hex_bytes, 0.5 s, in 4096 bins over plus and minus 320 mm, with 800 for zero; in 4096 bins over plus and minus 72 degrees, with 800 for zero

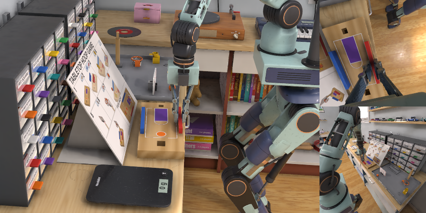R 92 735 1396, 0 100 0, 100 0 0, 11. Base. Camera 795, 2 45 89, 100 -4 0

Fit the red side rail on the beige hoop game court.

7FE80081F800800800FFF800800800
